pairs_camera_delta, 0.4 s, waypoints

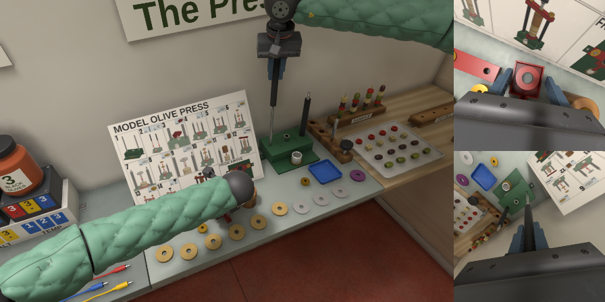R 141 -221 802, 6 59 80, -100 2 6, 18. L -23 164 858, -22 35 91, 84 -41 36, 68. Base. Camera 725, -6 -72 -69

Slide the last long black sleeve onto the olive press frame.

R: position x=-1 y=+0 z=+0 rotation rx=+0.4 ry=-0.1 rz=+0.1 grip=-8 | L: position x=+0 y=+0 z=-2 | base forward=+0 left=+0 turn_left=+0.0
